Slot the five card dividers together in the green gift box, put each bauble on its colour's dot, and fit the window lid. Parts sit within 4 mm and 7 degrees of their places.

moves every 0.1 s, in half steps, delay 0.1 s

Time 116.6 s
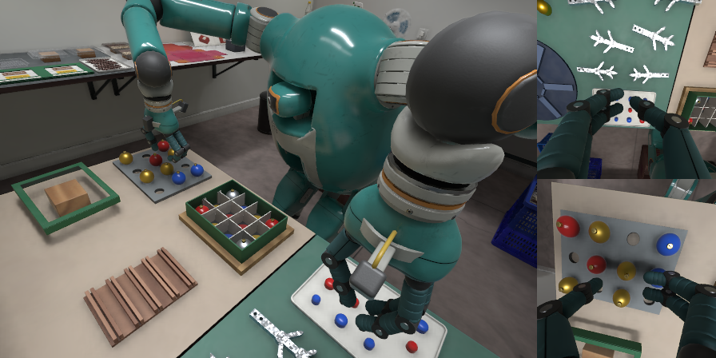C536 R441599411495598517586513451049t500461639i512527631m488526631e420519468 L532568290501600500426501567007t500513646i512488647m488488646e604506310

Rt500510493i500489500m500493500
Rt500507496i500494499m500494499
Rt500506499i500496500m500496500
Rt500505500
Rt500508500m500498500
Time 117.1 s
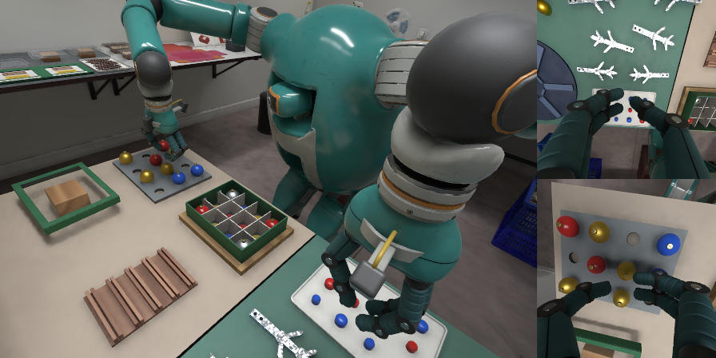C536 R441599411495598517586513451025t500473629i512516631m488516631e420520468 L532568290501600500426501567007t500513646i512488647m488488646e604506310

Ri500499500
Rt500506500
Rt500505500
Rt500501499i500499499
Rt500501499i500498499m500498499
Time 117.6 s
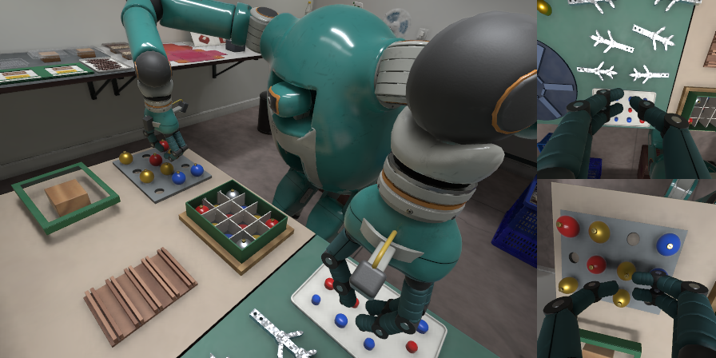C536 R441599411495598517586513451015t500482630i512515631m488514631e420520468 L532568290501600500426501567007t500513646i512488647m488488646e604506310

Ri500499500m500499500
R499506502t500502499i500499499m500498499
R499518504t500502500
R499528504t500502501i500501500m500501500
R499530504
R499526504
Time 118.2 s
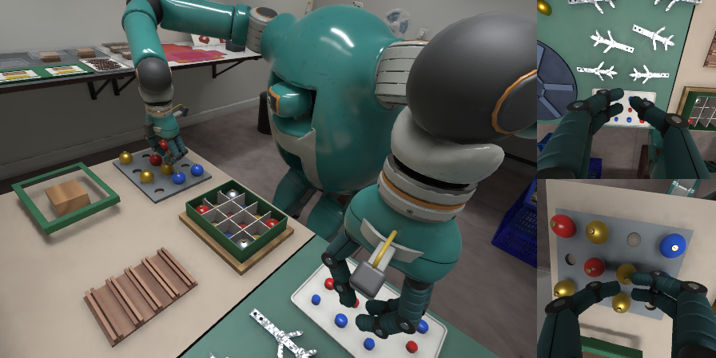C536 R441603412495598517586513451012t500484629i512513630m488513630e420521468 L532568290501600500426501567007t500513646i512488647m488488646e604506310

R500520503
R499512502
hold
hold
hold
R502504501501500498500t500505500i500495501m500496501
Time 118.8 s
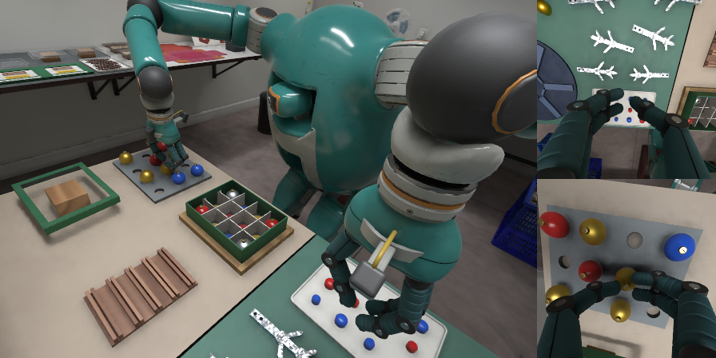C536 R441607412495598517586513450013t500484630i512514630m488514630e420524468 L532568290501600500426501567007t500513646i512488647m488488646e604506310

R500508503504500495500
Rt500505500i500495500m500495500
R500502500t500504500i500494500m500494500
Rt500503500i500494500m500495500
Rt500499500i500498500m500499500
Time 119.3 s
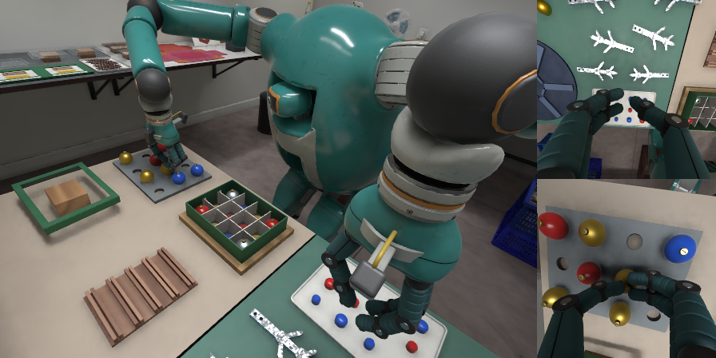C536 R441608412497598519586512451002t500490630i512508631m488509631e420525468 L532568290501600500426501567007t500513646i512488647m488488646e604506310

Rt500501498i500500498m500498498
hold
Rt500503499i500499499m500497499
hold
hold
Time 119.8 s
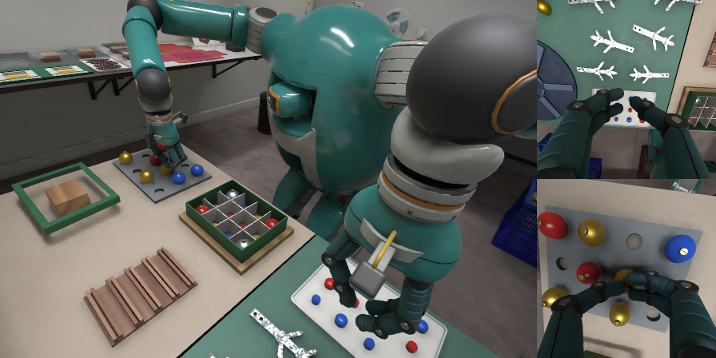C536 R441608412497598519586512451001t500490629i512506629m488509631e420525468 L532568290501600500426501567007t500513646i512488647m488488646e604506310

R500500500
R500490500498500499500
R499478502494500498500e501480516
R499460502484500498500
R499452502475500496500
R500460503476500495500
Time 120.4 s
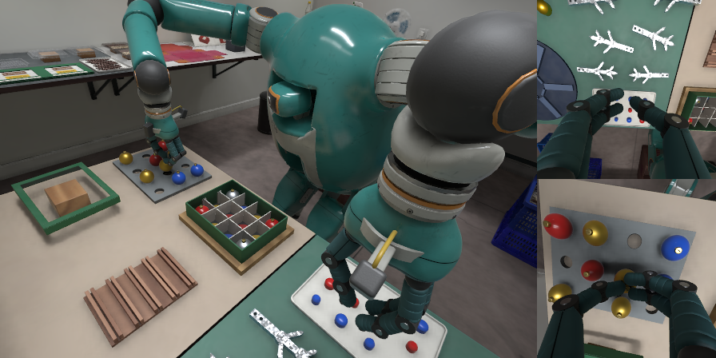C536 R441603412498599513586509450000t500490630i512505630m488509632e420521472 L532568290501600500426501567007t500513646i512488647m488488646e604506310

R499472502482500497500
R499484502
R500494500
hold
hold
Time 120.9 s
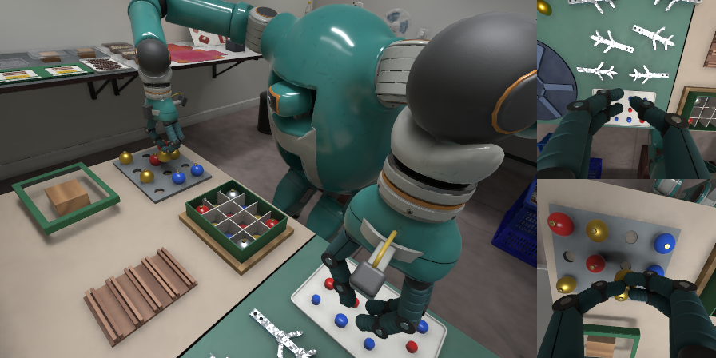C536 R441597412500600500586500450000t500490630i512505630m488509632e420518482 L532568290501600500426501567007t500513646i512488647m488488646e604506310

R500488500
R504476495
R520476480500490500500
R542484464500476500500
R563492447500466500500
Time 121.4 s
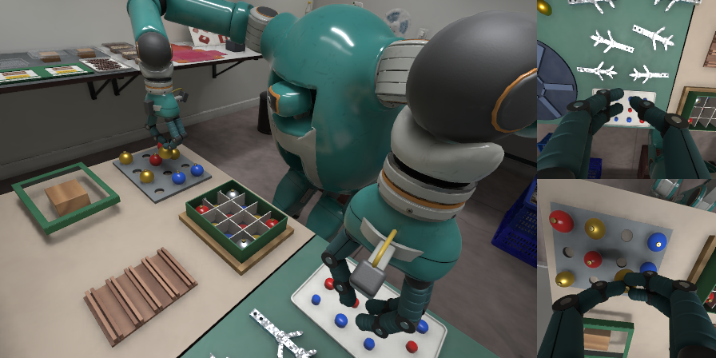C536 R444593410500600500589500454000t500490630i512505630m488509632e420516480 L532568290501600500426501567007t500513646i512488647m488488646e604506310

R576498432500458500500e505498404
R583500427500456500500
R584500425500454500500
R583498427500454500500
R583500427499454502500
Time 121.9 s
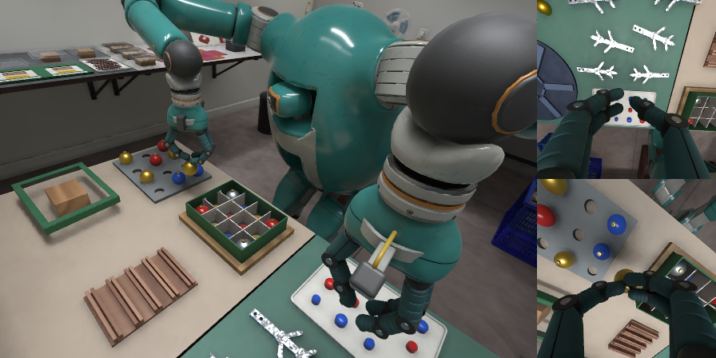C536 R464592392499600501600501492000t500490630i512505630m488509632e423517455 L532568290501600500426501567007t500513646i512488647m488488646e604506310

R584500428499456502500
R585500427500456500500e555500401
R583498427500454500500e560502407
R583500427499454502500e566506412
R583500430499456502500
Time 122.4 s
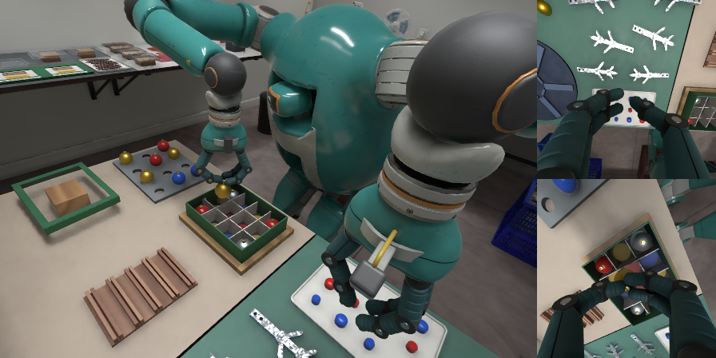C536 R487592372498600501594502534000t500490630i512505630m488509632e436519427 L532568290501600500426501567007t500513646i512488647m488488646e604506310

R580500430500456500500
R566506442500462500500t500502499m500496497
R551512456498472499500
R529518475497484500500
R512526491
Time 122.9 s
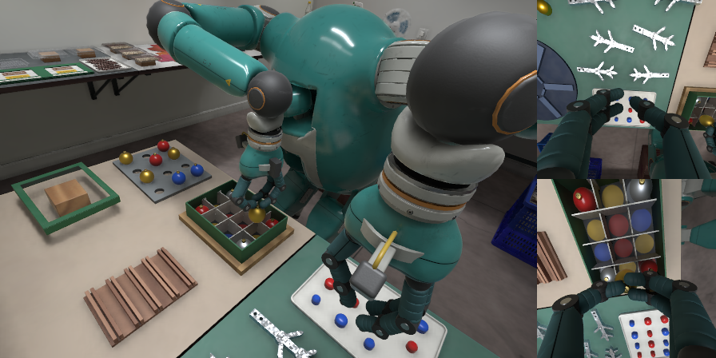C536 R504594357497600500578502563000t500490630i512505630m488509631e453523410 L533568290501600500426501567007t500513646i512488647m488488646e604506310

R501532498
R499536502
R499536502
R500534500e502514497
R500534500e504512498
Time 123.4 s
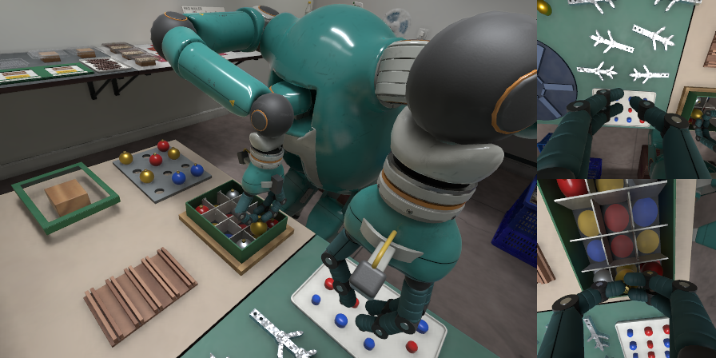C536 R505602356497600500577503564000t500490630i512505630m488509631e455528408 L532568290501600500426501567007t500513646i512488647m488488646e604506310

R500532500
R500518500
hold
hold
hold
R500500500
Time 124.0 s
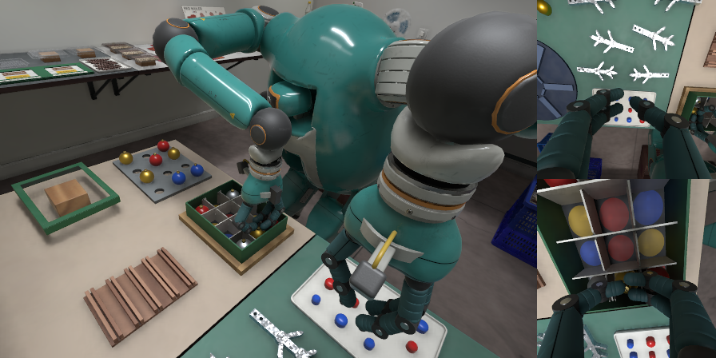C536 R505608356497600499577503564000t500490630i512505630m488509631e456531408 L532568290501600500426501567007t500513646i512488647m488488646e604506310

Rt500501499m500498499
Rt500499500m500499500
Rt500498500i500502500m500502500
Rt500497500i500503500m500503500
Rt500495500i500508500m500506500
Ri500507501
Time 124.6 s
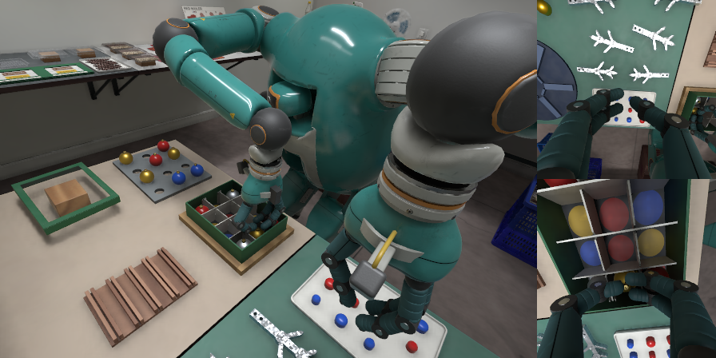C536 R505608356497600499577503564004t500488630i512507630m488511631e456531408 L532568290501600500426501567007t500513646i512488647m488488646e604506310

Ri500506501
hold
hold
hold
R500492500
R500478500
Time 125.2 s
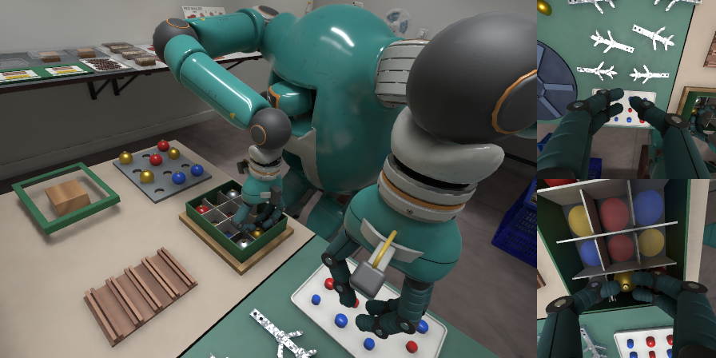C536 R505608356497600499577503564013t500484630i512514630m488515631e456531408 L532568290501600500426501567007t500513646i512488647m488488646e604506310

R496464502500502500500
R487456508500506500500
R467462517500514500500
R441480531501526498500
R422496544501536498500e436488555
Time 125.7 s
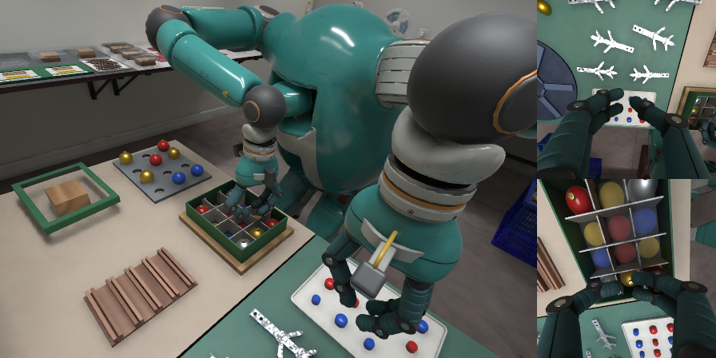C536 R500598359497600499582503558013t500484630i512514630m488515631e452526411 L533568290501600500426501567007t500513646i512488647m488488646e604506310

R411502551501542498500e431488565
R407500553500542500500
R405500553500544500500
R403500555500544500500
R403502555501544498500
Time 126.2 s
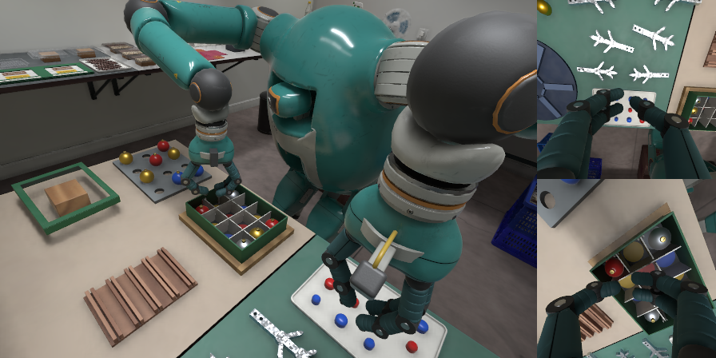C536 R476598373498600500598502522013t500484630i512514630m488515631e434523429 L533568290501600500426501567007t500513646i512488647m488488646e604506310

R405502553501544498500e458490586
R405502553500544500500e465488583
R406500554500542500500e470492583
R405504556501544498500e475498584
R406498552500544500500e483492580
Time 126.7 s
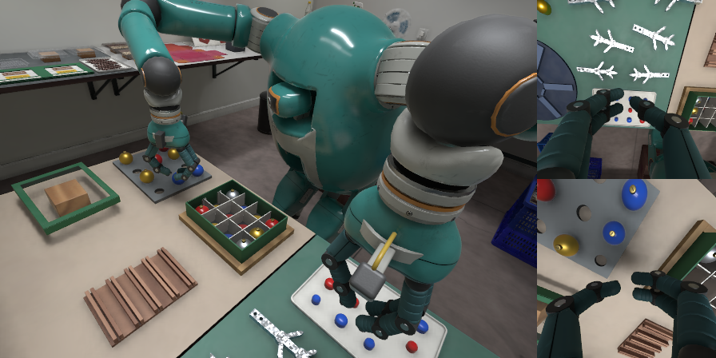C536 R450599387500600500598500481013t500484630i512514630m488515631e423522452 L533568290501600500426501567007t500513646i512488647m488488646e604506310

R407502553500542500500e487494573
R421508545500536500500
R441520535501528498500
R464528521502516501500
R484534508502506501500
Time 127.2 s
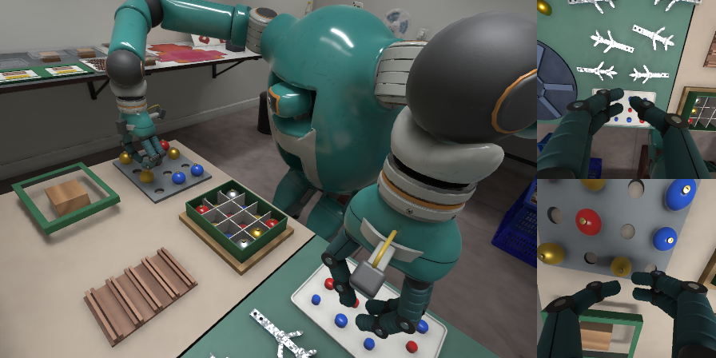C536 R430601399501600500587499450013t500484630i512514630m488515631e420522470 L532568290501600500426501567007t500513646i512488647m488488646e604506310

R497530500
R501522498500500500500
hold
R500504500
hold
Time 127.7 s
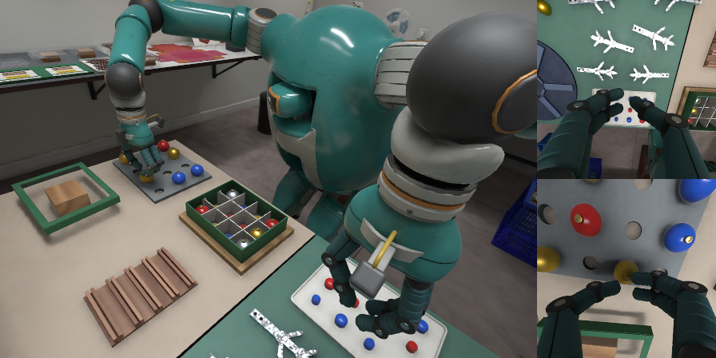C536 R429607399500600500586500449013t500484630i512514630m488515631e419525470 L532568290501600500426501567007t500513646i512488647m488488646e604506310

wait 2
R503504500t500506499i500495500m500494499
R503506500
Rt500506500i500495500
R500502500t500504500i500495500m500495500
Rt500503500i500495500m500495500
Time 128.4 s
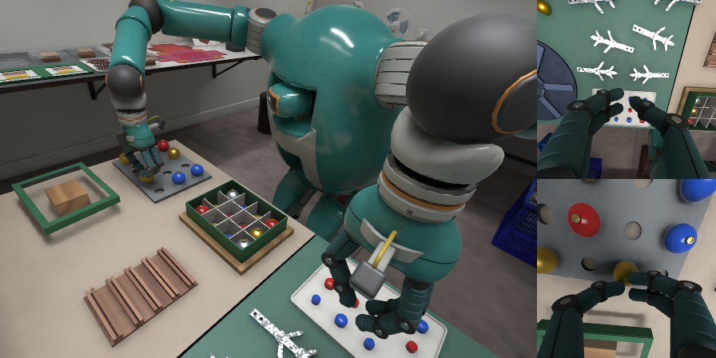C536 R429608399500600500586500449003t500490629i512509631m488509630e419526470 L532568290501600500426501567007t500513646i512488647m488488646e604506310

Rt500498500i500500499
Rt500501499i500498499m500500499
Rt500501498i500498498
Rt500503499m500501500
hold
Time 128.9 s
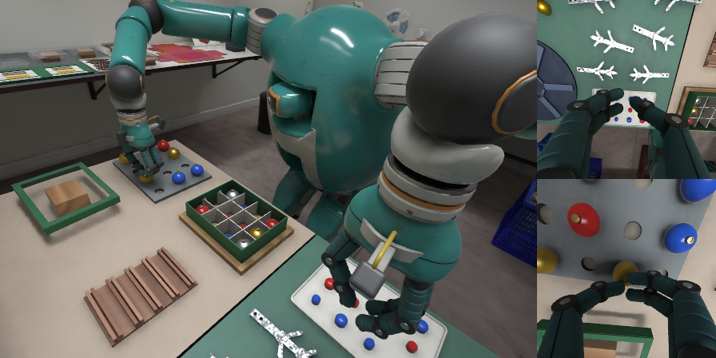C536 R429608399500600500586500449001t500489629i512509631m488507630e419526470 L532568290501600500426501567007t500513646i512488647m488488646e604506310

Rt500502499
R500500500i500497499
R500490500
R500478500
R500462500
R500454500
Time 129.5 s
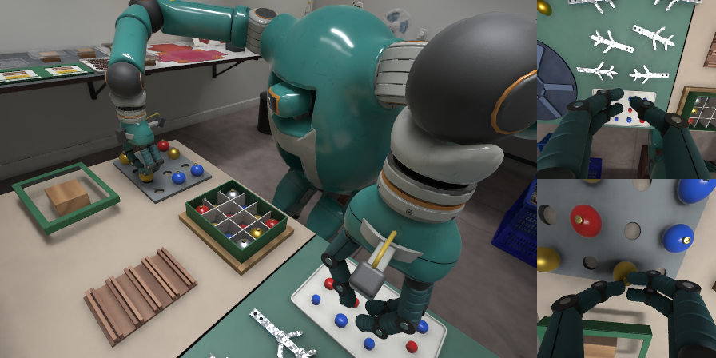C536 R429606399500600500586500450001t500490629i512509631m488507630e419525470 L532568290501600500426501567007t500513646i512488647m488488646e604506310

R498458499
R500470500
R500484500
hold
hold
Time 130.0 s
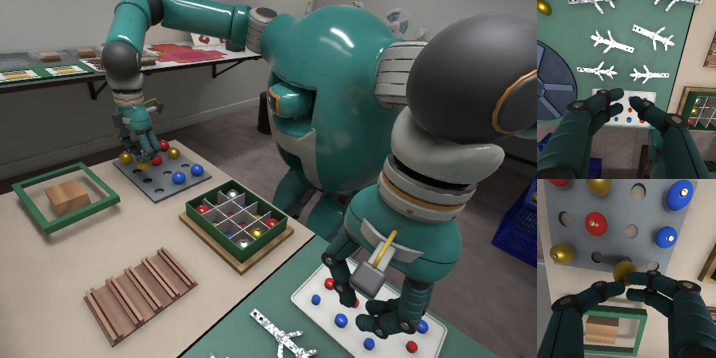C536 R429597399500600500586500450001t500490629i512509631m488507630e420521471 L532568290501600500426501567007t500513646i512488647m488488646e604506310

hold
R500488500e502486501
R504478498
R523476490500502500500
R547484481
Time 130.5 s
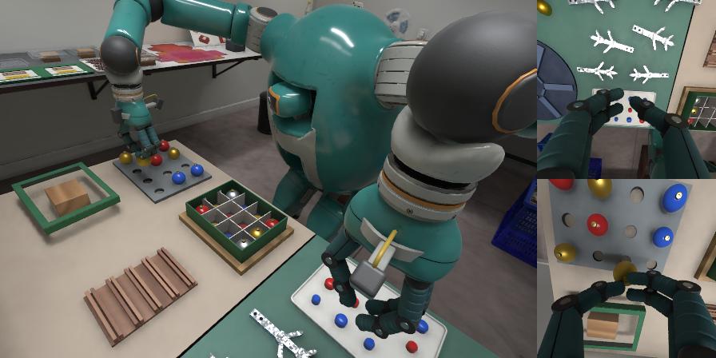C536 R430594399500600500586500449001t500490629i512509631m488507630e420518471 L532568290501600500426501567007t500513646i512488647m488488646e604506310

R572490471499502502500
R589496465499504502500
R597498461e512496431
R599500459500504500500e518494423
R597500461500504500500
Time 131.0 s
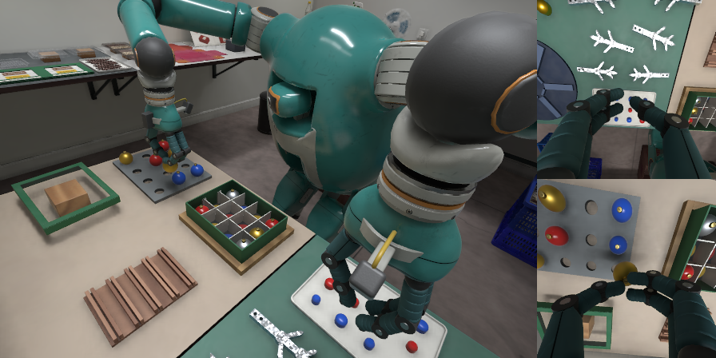C536 R452592391499600500585501447001t500490629i512509631m488507630e422517459 L532568290501600500426501567007t500513646i512488647m488488646e604506310

R599498462500504500500
R599500462500504500500
R597498461499504502500
R597500461500504500500e545498417
R599500462500504500500
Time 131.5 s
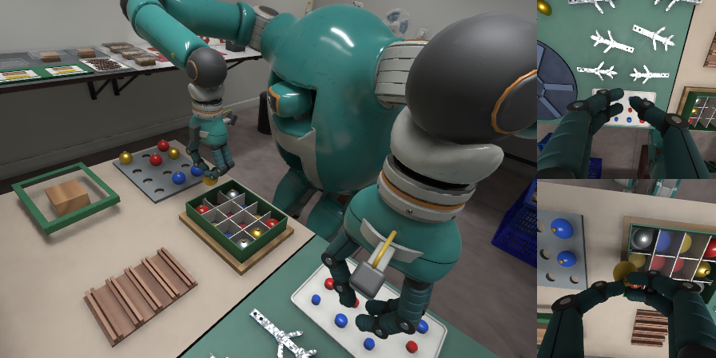C536 R478592380498600500583502444001t500490629i512509631m488507630e429518437 L532568290501600500426501567007t500513646i512488647m488488646e604506310

R599498462500504500500
R593498463
R577506471498504499500
R560512477
R532520487
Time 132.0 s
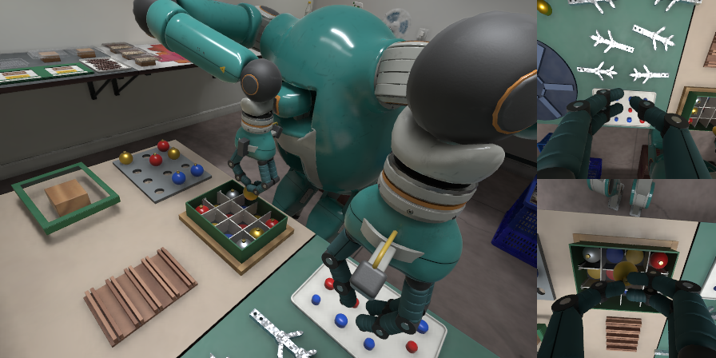C536 R501593371498600500581502441001t500490629i512509631m488507630e444518417 L533568290501600500426501567007t500513646i512488647m488488646e604506310

R511526496500500500500
R503532500
R500534500e506512495
R499534502e506512495
R500534500e502518497
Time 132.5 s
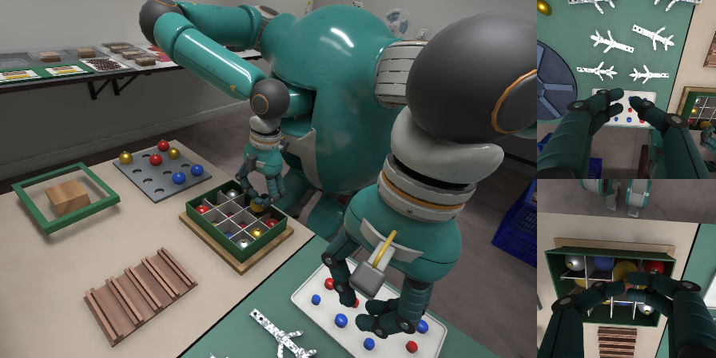C536 R504600370497600500580502440001t500490629i512509631m488507630e448523413 L532568290501600500426501567007t500513646i512488647m488488646e604506310

R502536501
R500532500
R500520500
hold
hold
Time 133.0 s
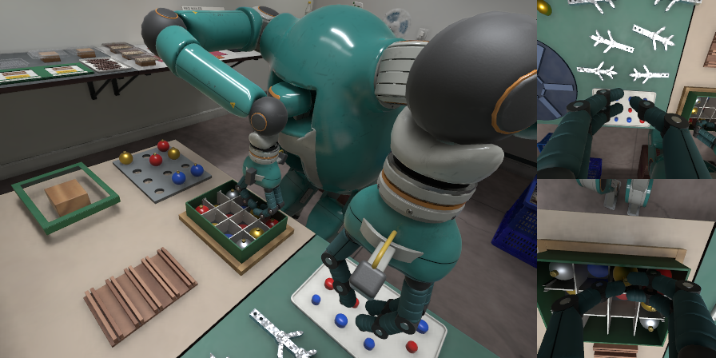C536 R504608370498600500580502441001t500490629i512509631m488507630e449527413 L532568290501600500426501567007t500513646i512488647m488488646e604506310

Rt500501500
Ri500499500
Rt500499500i500501500m500501500
Rt500498500i500503500m500503500
Rt500496500i500504500m500504500
Rt500496500i500505500m500507500
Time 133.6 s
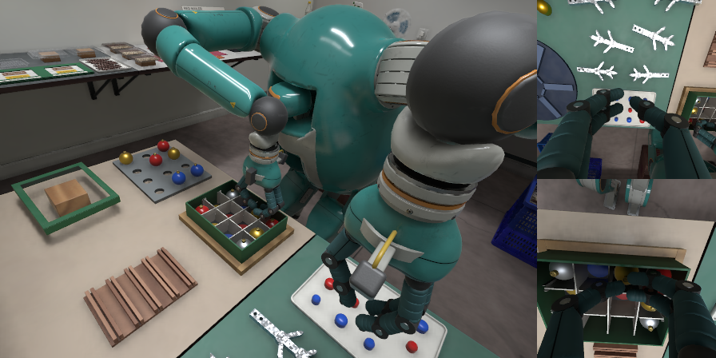C536 R504608370498600500580502441002t500489630i512510631m488507630e449527413 L532568290501600500426501567007t500513646i512488647m488488646e604506310

hold
hold
hold
hold
R500498500
R500486500
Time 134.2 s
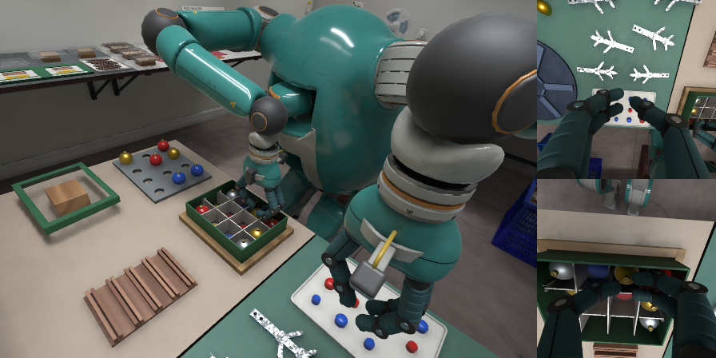C536 R504608370498600500580502441012t500485630i512514631m488514630e449527413 L532568290501600500426501567007t500513646i512488647m488488646e604506310

R497472500
R492458504
R482456511
R461470525500498500500
R435490539500496500500
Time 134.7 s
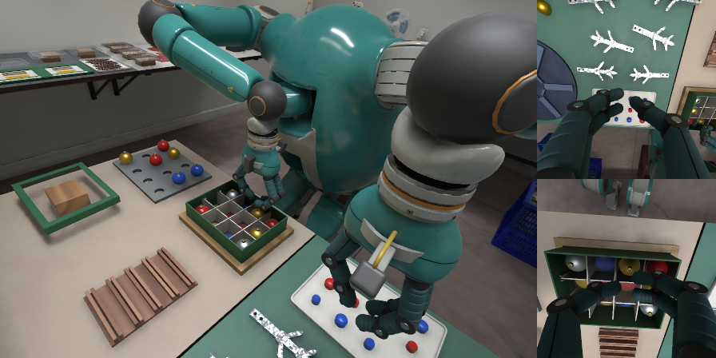C536 R502600371498600500580502441012t500485630i512514631m488514630e446523415 L533568290501600500426501567007t500513646i512488647m488488646e604506310

R420500550500494500500e441490568
R411502555501494498500e440488580
R409500557501494498500
R409502557501496498500
R409502557501496498500
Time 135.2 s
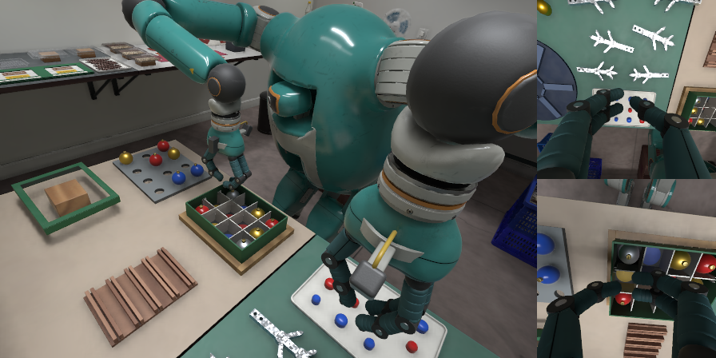C536 R482598384499600500583501445012t500485630i512514631m488514630e431520434 L532568290501600500426501567007t500513646i512488647m488488646e604506310

R409502557501494498500
R409500557500494500500
R415502553500496500500e479490587
R433514542500496500500
R454526528
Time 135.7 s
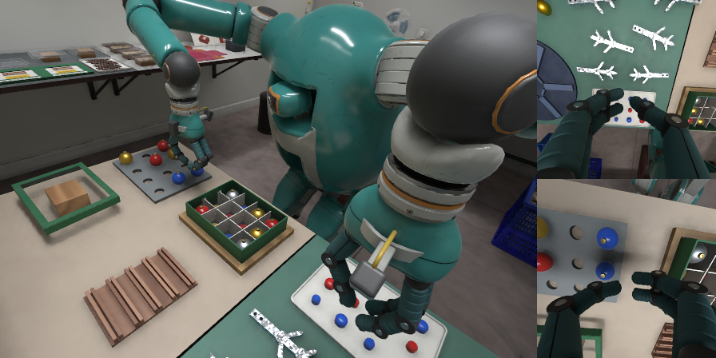C536 R458599399500600499586500448012t500485630i512514631m488514630e421518461 L532568290501600500426501567007t500513646i512488647m488488646e604506310

R475532514
R492532504
R500526500
R501516498
hold
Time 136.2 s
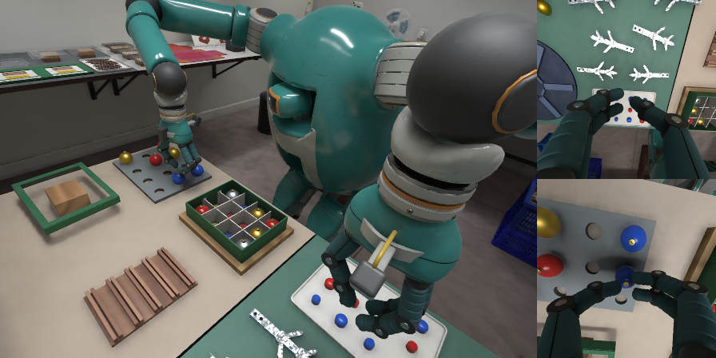C536 R451606403500600499586499449012t500485630i512514631m488514630e420522466 L532568290501600500426501567007t500513646i512488647m488488646e604506310

hold
hold
R500506503t500506500i500494500m500495501
R500510503
R500508503m500495500
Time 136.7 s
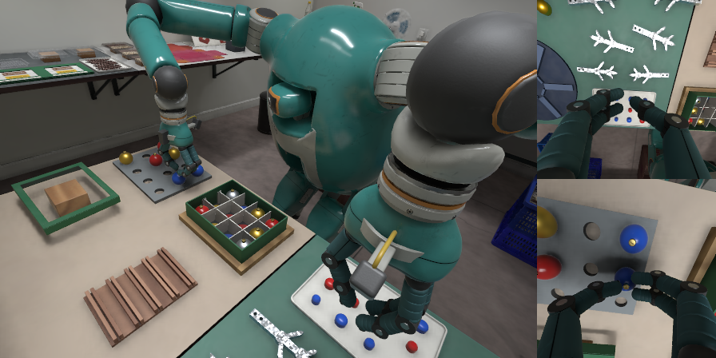C536 R452608403500600500586500449008t500487630i512512631m488513631e420523466 L532568290501600500426501567007t500513646i512488647m488488646e604506310

Rt500504500i500494500m500494500
Rt500498500i500494500m500495500
Rt500500499i500499499m500499499
Rm500499498
Rt500504499i500500499m500498499
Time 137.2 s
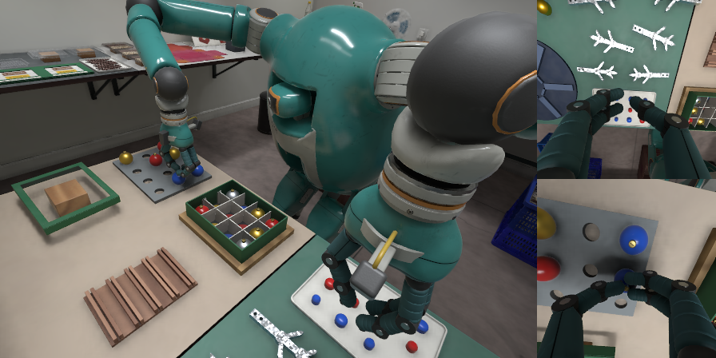C536 R452608403500600499586500449001t500489630i512506631m488509631e420523466 L533568290501600500426501567007t500513646i512488647m488488646e604506310

Rt500503499
hold
hold
R500500500
R500490500
R500478500
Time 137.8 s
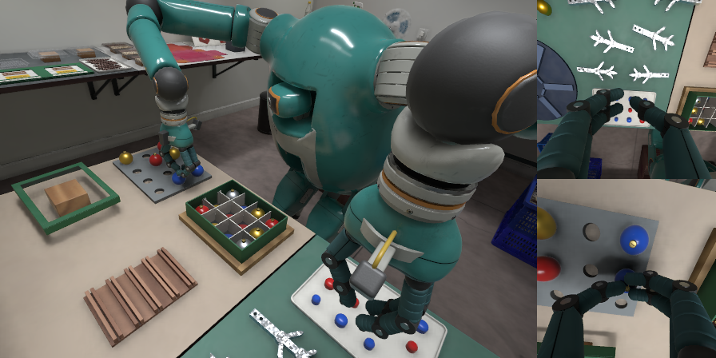C536 R452608403500600499586500449000t500490630i512505630m488509631e420523466 L532568290501600500426501567007t500513646i512488647m488488646e604506310

R500462500
R500454500
R500458500
R500470500e504478501
R498486499
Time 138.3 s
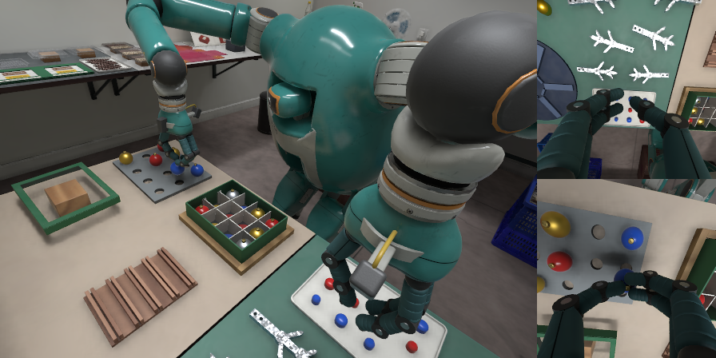C536 R452599403500600499586500449000t500490629i512505630m488509632e420518468 L532568290501600500426501567007t500513646i512488647m488488646e604506310

R498496499501500498500
hold
hold
R501486498
R504474495
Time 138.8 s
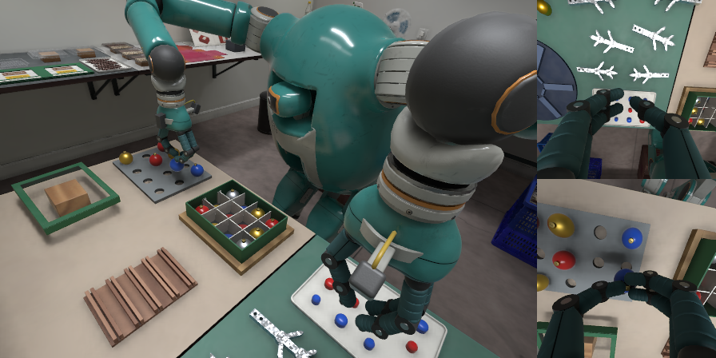C536 R452597403501600500586499449000t500490629i512505630m488509632e420517468 L532568290501600500426501567007t500513646i512488647m488488646e604506310

R517474478t500502499m500496497
R535482457502500501500
R552492434
R565498421e525498401
R568500416
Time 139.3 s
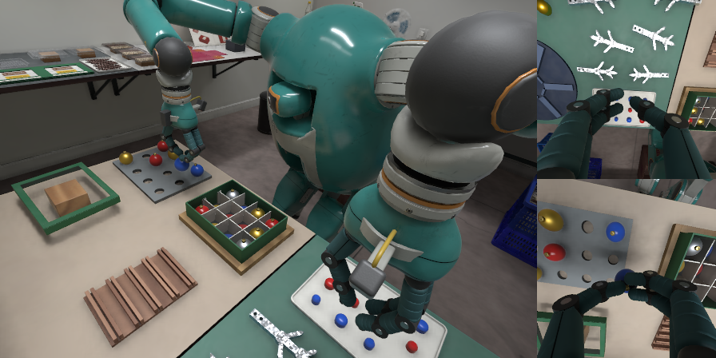C536 R458592395500600501586500449000t500490630i512505630m488509631e422515457 L532568290501600500426501567007t500513646i512488647m488488646e604506310

R570498415502500501500
R570500415
R571500413
R570500415500500500500e562506411
R567500418e567504418
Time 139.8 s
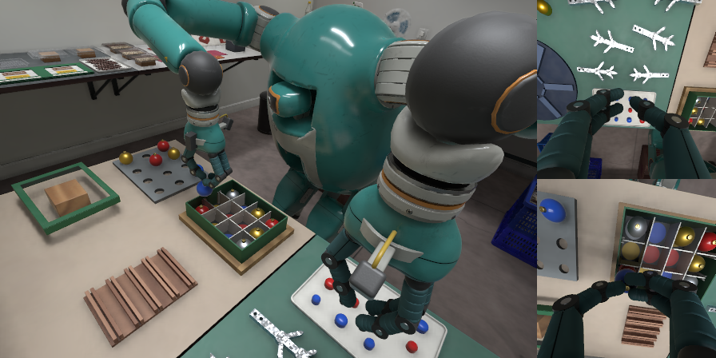C536 R477592372500600502586502449000t500490630i512505630m488509631e434517430 L532568290501600500426501567007t500513646i512488647m488488646e604506310

R557504431500500500500
R544512445
R524520468
R508528489499500502500
R500532500
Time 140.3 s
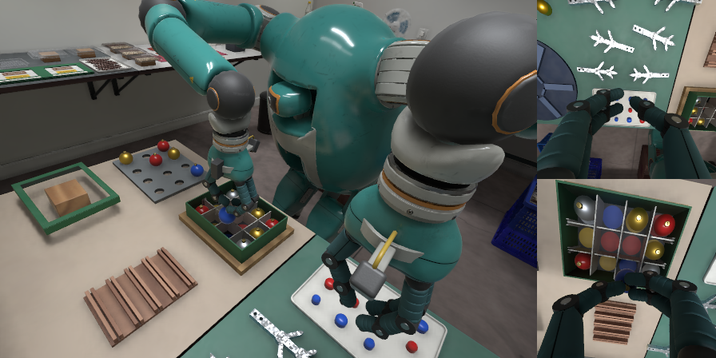C536 R490594355499600503586502449000t500490630i512505630m488509631e448521413 L533568290501600500426501567007t500513646i512488647m488488646e604506310

R500534500
R500534500
R500534500
R502534501
R500534500
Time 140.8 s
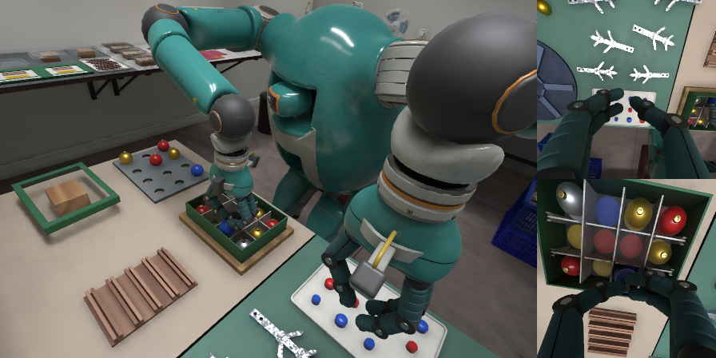C536 R490603355499600503586503449000t500490630i512505630m488509631e449526412 L532568290501600500426501567007t500513646i512488647m488488646e604506310

R500520500e502506497
hold
R500500500
hold
Rt500501500m500497499
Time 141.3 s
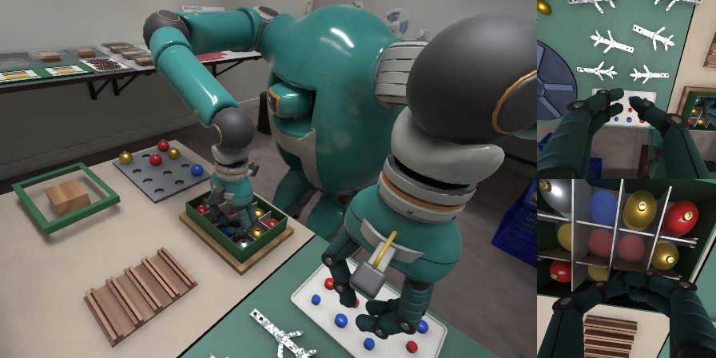C536 R490608355499600503586503449000t500490630i512505630m488509631e450528412 L533568290501600500426501567007t500513646i512488647m488488646e604506310

Rm500499500
Rt500499500i500501500m500501500
Rt500498500i500503500m500503500
Rt500496500i500504500m500504500
Rt500495500i500508501m500505500
